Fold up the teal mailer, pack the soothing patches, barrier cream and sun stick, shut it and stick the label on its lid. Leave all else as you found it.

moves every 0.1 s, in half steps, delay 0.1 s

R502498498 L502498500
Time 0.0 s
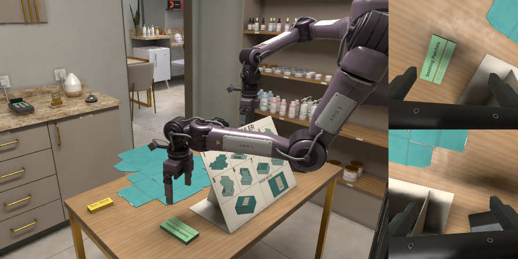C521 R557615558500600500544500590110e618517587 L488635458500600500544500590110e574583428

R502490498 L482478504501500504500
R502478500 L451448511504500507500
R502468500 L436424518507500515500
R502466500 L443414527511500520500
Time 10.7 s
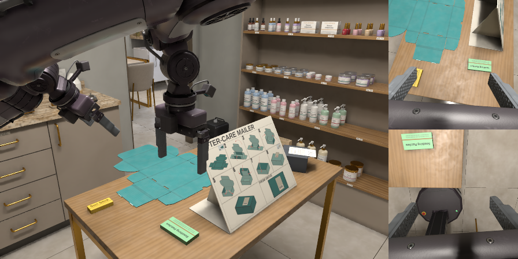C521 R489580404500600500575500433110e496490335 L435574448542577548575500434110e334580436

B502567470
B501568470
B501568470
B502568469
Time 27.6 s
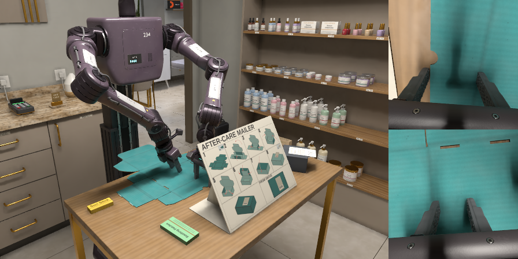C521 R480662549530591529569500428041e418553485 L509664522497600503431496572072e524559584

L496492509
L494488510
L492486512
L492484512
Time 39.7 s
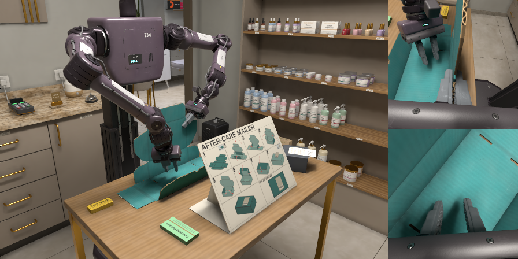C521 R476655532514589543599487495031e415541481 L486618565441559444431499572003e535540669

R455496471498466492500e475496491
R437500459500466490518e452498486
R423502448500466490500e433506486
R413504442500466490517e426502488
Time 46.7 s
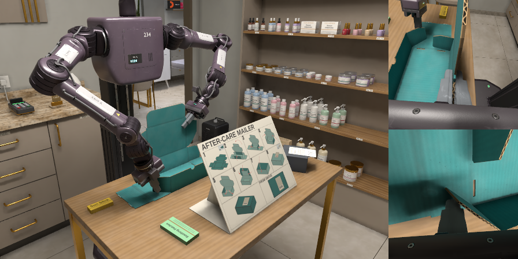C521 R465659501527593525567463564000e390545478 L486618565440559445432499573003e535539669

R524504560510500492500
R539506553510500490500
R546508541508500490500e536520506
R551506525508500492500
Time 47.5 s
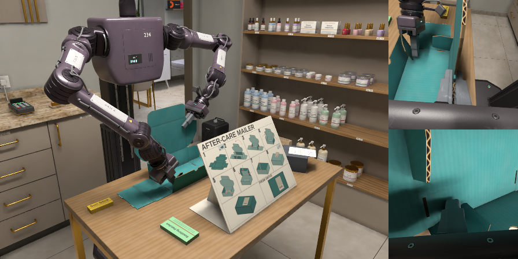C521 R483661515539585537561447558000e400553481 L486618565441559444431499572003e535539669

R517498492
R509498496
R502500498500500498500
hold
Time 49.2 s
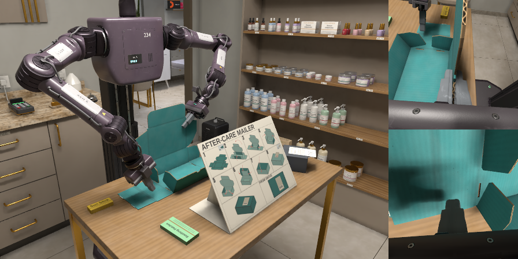C521 R460655494536591522558460571000e381542478 L486618565441558444431499572003e535539669

R440484415490494492500 L507492511495500505500
R434498427495498497500 L508494510495500505500
R450534450 L506498509495500505500
R474564475 L506498509495500505500
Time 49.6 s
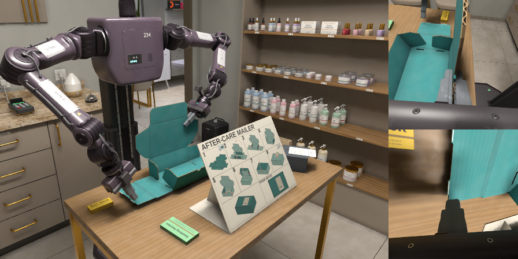C521 R446654476540590517553462576000e368537480 L488617566439554442431499572003e534537671

R500550500
R514516515
R517498519
R514494517499500496500
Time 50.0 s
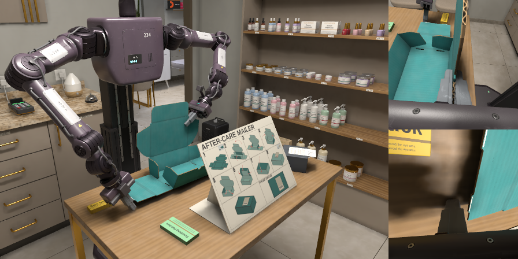C521 R447662476540590517553462576000e371542480 L489617567438553442431499572003e533537672

R511484514501500487500
R510472510502498481500
R515458511501496477500 L493500495502500500500
R518446514503498475500e469482507 L488502490505500497500
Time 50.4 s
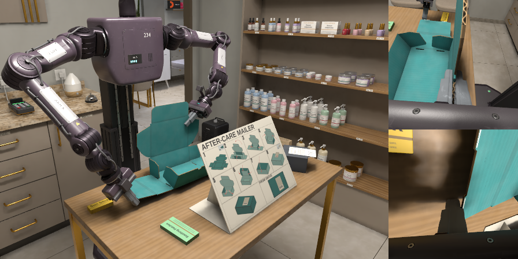C521 R449658479548586518548457576000e369541481 L489617567439554442431499572003e533537672

R523442521502498473500 L485504489505500495500
R528444524502496471522 L488506490505500495500
R529450520502496471500 L492504494
R530460516502498471540
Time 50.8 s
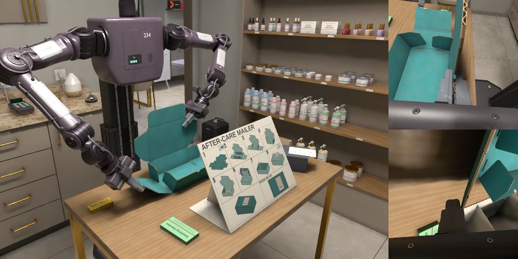C521 R456645483566572520535446577000e360538483 L486618565441559444430499572003e535539669

R535470517504496470540
R537478520504496470540
R545486525504498470540
R550492530501498469540
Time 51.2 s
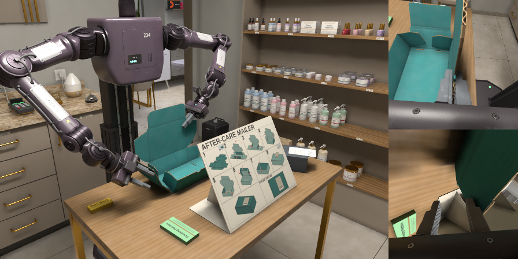C521 R464640487580555524520438576052e361542484 L486618565441559444430499572003e535539669

R551496536501496469527
R550498538502496473500
R530500526500498484500
hold
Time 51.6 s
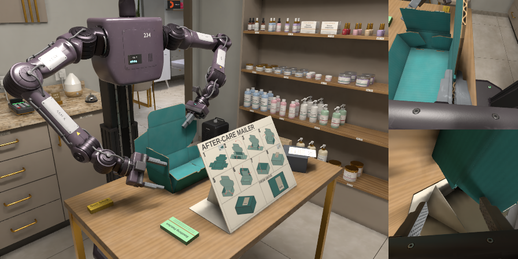C521 R474639494589538526506435576079e368550483 L486618565441559444430499572003e535539669

R498500500500502500500
hold
hold
hold
hold
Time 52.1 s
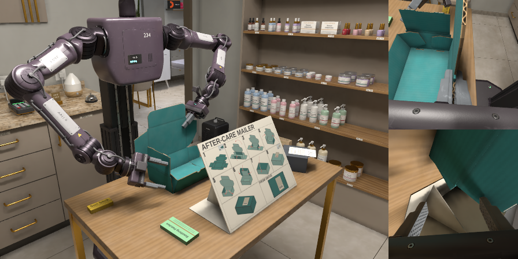C521 R474639494589538526506435575079e367550484 L486618565441559444430499572003e535539669

R500500502
R502500502
hold
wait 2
R510496508497498488506
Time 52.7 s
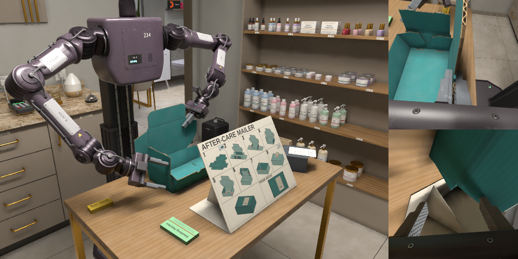C521 R475640494589538526506435576079e368550483 L486618565441559444430499572003e535539669

R522492514495496479513
R525492519494494475500
R525492519494496475515
R526502523502500481500
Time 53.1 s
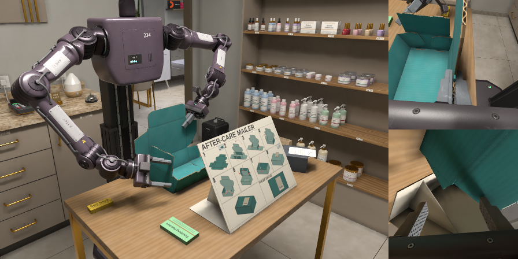C521 R479638496593525528494437578079e371555484 L486618565441559444430499572003e535539669

R527510529510502488506
R527514531513500485500
R525514529514500482489
R514512526511502504500 L500500498
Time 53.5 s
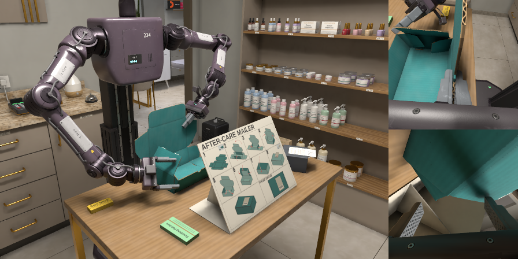C521 R486641502595509529485433572094e378569490 L486618565441559444430499571003e535539669

R502508520504504526485e501464477 L503500493
R497506513499502531500 L505502493
R494506510498502527481 L503502493
R495506507497502525500 L503502493
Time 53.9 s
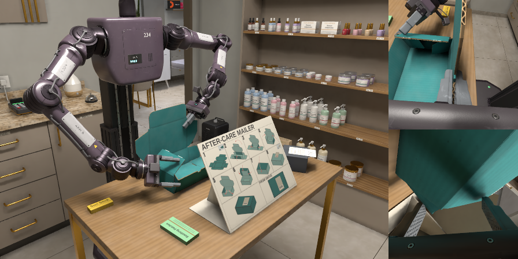C521 R486643505593527527500430571075e377561485 L487618564441559444430498572003e535540668

R496506509497500525497 L503502493
R498508509496500526500 L505502493
R500508508493500524497 L505502493
R498508509491498525500 L505502493
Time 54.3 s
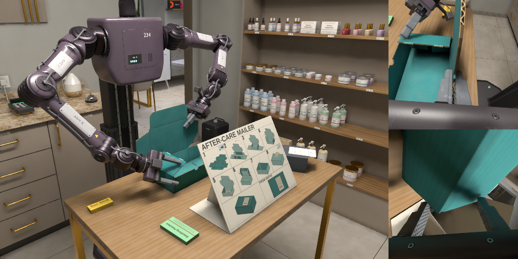C521 R486644506587542525512433573070e377556483 L488618563441558445430497572003e535540668

R498510509491498525500 L503502493
R499516506491498523500
R499524506490496519500
R499528506491496514500
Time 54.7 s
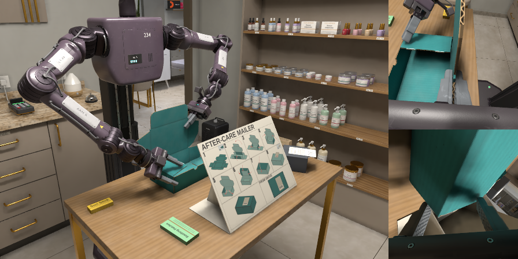C521 R486646507578558523521441578070e378552481 L489618563441558445430497572003e536540667

R499532504494496510496
R497534505495496505500
R497532503
R497522503500498500504
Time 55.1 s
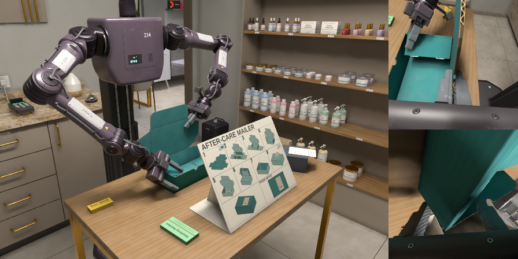C521 R486652507574564521522447582068e382553481 L489618562441558445431498572003e536540667

R497512505502498500509
hold
hold
hold
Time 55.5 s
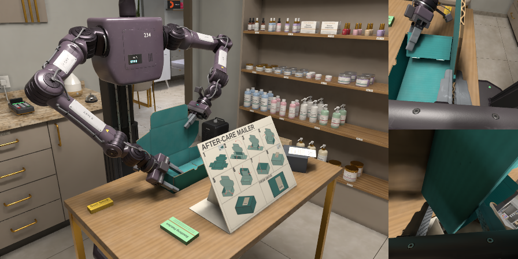C521 R486654507574563522521447582064e383554481 L489618562441558445431498572003e536540667

hold
hold
hold
R494504501496500509504
R491506498493498516508
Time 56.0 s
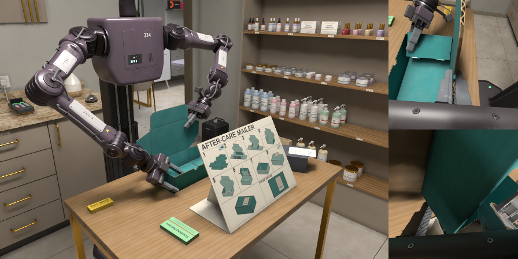C521 R486654507573564522522447582070e383554481 L489618562441558445431498572003e536540667

R494504493492496518500
R494502493492498518500
R494502493494504520500
R493504495499508523500e525484494
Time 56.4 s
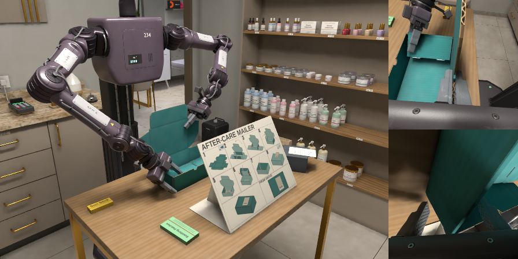C521 R485655506563575519528455585074e386551480 L488618562441558445431498572003e536540667

R491502496501510522500
R491502498501510522491
R493502504502516518500
R492502508503520514482
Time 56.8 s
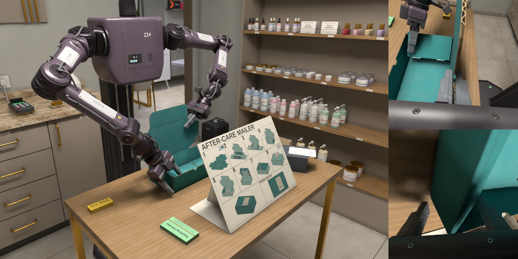C521 R483655506552584516541460582074e391548479 L488618562441558445431498572003e536540667

R490502512505522511500
R492504512503522512473
R492506510495516515500
R492508510487510517490
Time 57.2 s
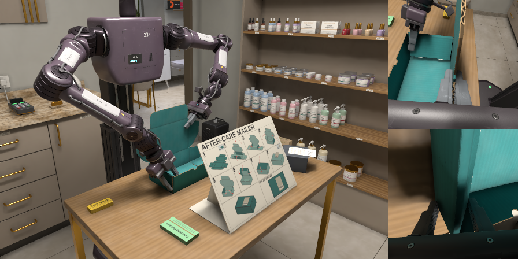C521 R481656506545589508558464573045e392549479 L489618562441558445431498572003e536540667

R491510504484506518490
R491510506484504518490
R490510502484506520490
R491510504484506520490
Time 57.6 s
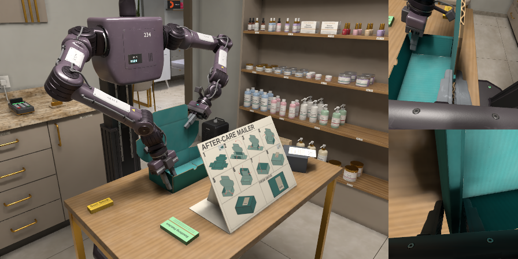C521 R480658506533594493567483572028e400550480 L489618562441558445431498572003e536540667

R488508503484506518490
R485510499486506518490
R485510497490502512490e533504509
R485512495497498507490
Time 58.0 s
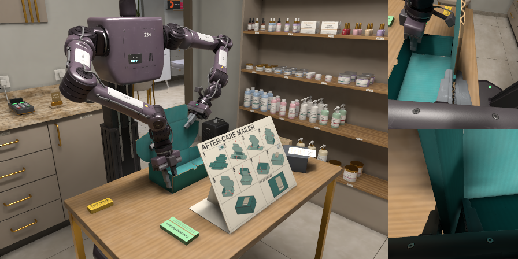C521 R479658506521596481572498570026e409552482 L489618563441558445431498572003e536540667

R485512495499498504500
hold
hold
R489520496
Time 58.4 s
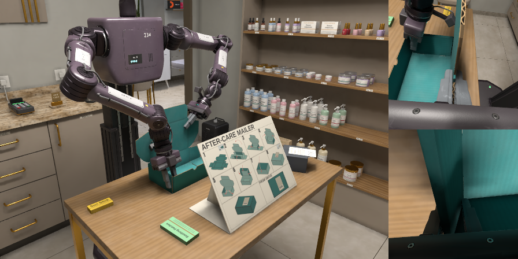C521 R479658506521596481572497569025e410551482 L488618563441558445431498572003e536540667

R489524496
R489526496
hold
hold
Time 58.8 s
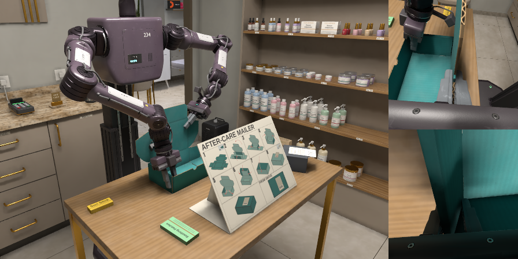C521 R479658506521596481572497569024e410551482 L488618563441558445431498572003e536540667

hold
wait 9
R487516497
R487508497
R489502496
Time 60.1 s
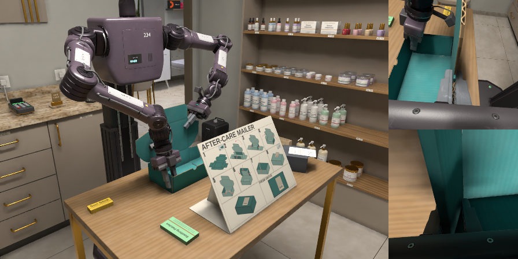C521 R479658506522596481572497569024e410551482 L488618563441558445431498572003e536541667

R489496496
R491496498497498505490
hold
hold
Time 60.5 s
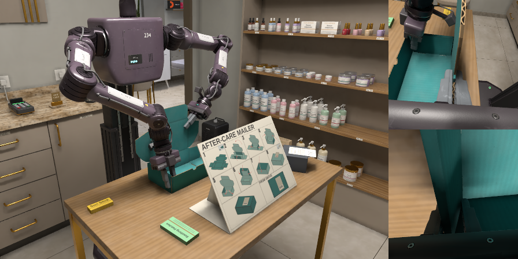C521 R478657505520596481572498569023e410551482 L488618562440558445431498572003e536541667

hold
hold
hold
hold
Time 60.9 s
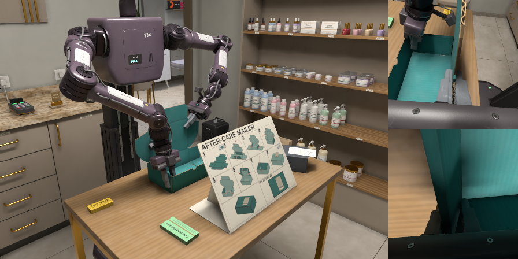C521 R478657505520596481572499569022e410551482 L488618562440558445431498572003e536540667

R494500501505494497500
R494500501512492489490
R494498501513490485490
R496498501513490487491
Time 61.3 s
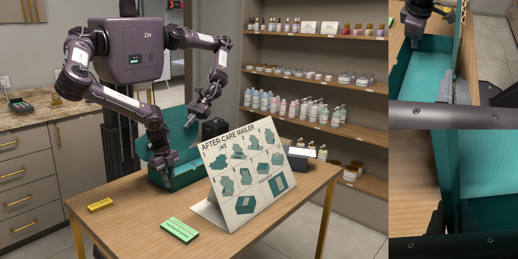C521 R477657505526596487570490570017e402550480 L488618562440558445431498573003e536540667

R498498500508494492492
R500496502503496495492
R498496502503496497492
hold
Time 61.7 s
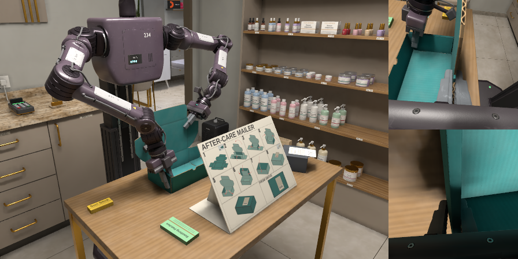C521 R477657504530595490569486571016e400549479 L488618562440558445431498573003e536541667

hold
hold
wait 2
R500498502498498502500
R500498502492500508500
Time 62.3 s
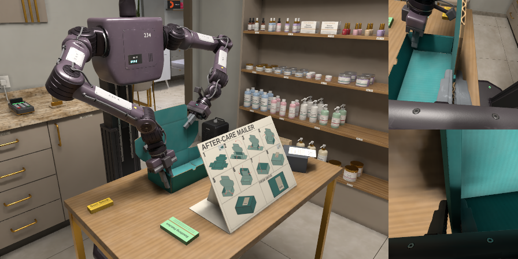C521 R477657504528595490569487571016e402549480 L488618562440558445431498573003e536541667

R498498502489502513500
R498498502485504514500
R500498502490502508500
hold
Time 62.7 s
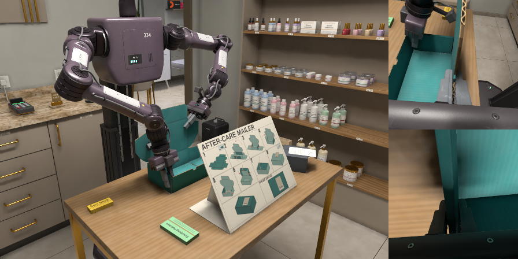C521 R477657504520596481571499570015e409551481 L488618562440558445431498572003e536540667

hold
hold
hold
R497500503498500500510
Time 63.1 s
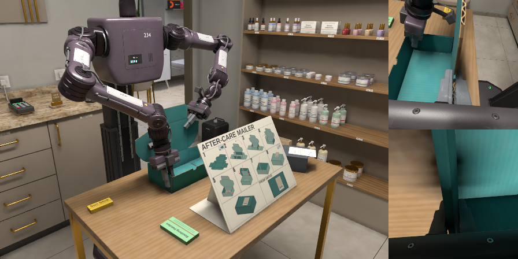C521 R477657504520596481572499570014e409551481 L488618562440558445431498572003e536540667

R497502505498500500507
R497508505
R497514505498498500508
R497522505
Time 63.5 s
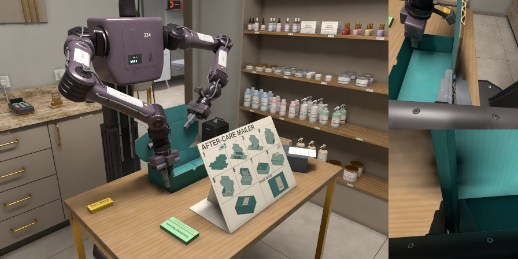C521 R477657505520596481572499570019e409551482 L488618562440558445431498573003e536540667

R500520500
R500512498
R498506498
hold
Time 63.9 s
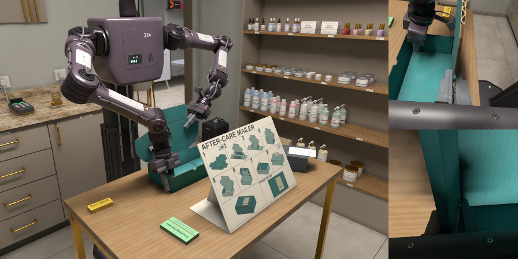C521 R477661506520596481571500570022e410553483 L488618562440558445431498572003e536541667

hold
R496500499500500500478
hold
hold
R498500498
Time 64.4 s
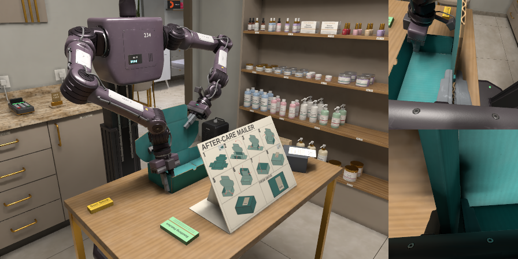C521 R477661506520596481571499570022e410553483 L488618562440558445431498572003e536541667

hold
hold
hold
hold
R501498504
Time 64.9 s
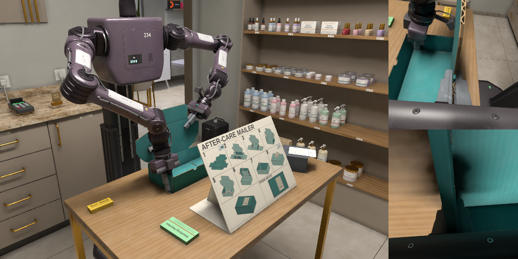C521 R477661505519596480572500570009e410553483 L488618562440558445431498572003e536540667

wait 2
R497498507497500497506 L498502500
R494500508492502494500
R494506508490502490500 L500502500
R495514507489500488500 L503502495
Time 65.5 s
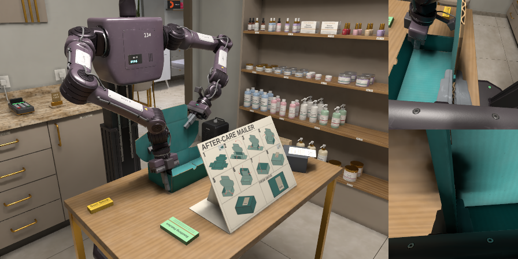C521 R476661505521595477573501569009e410553483 L488618562440558445431498572003e536540667

R495516507494500491500 L505502493
R494522508 L505502493
R494526508 L505502493
R494528508498498498510
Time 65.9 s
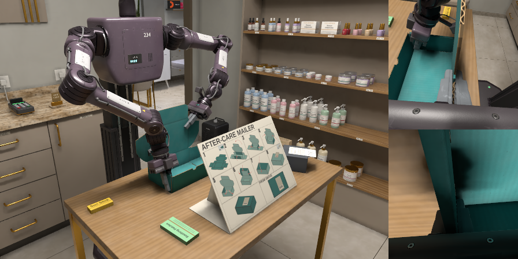C521 R476661505524594474573500568010e409554483 L489618562440558445431497573003e536541667

R494526508497498497507
hold
hold
hold
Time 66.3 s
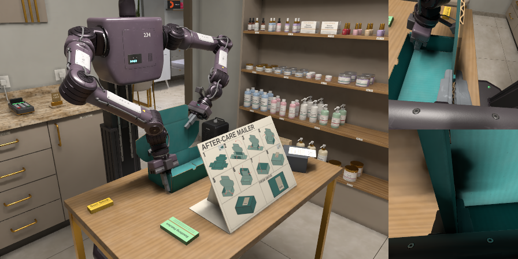C521 R476662505523594475573500568010e409554483 L489618562440558445431497573003e536541666

hold
hold
hold
hold
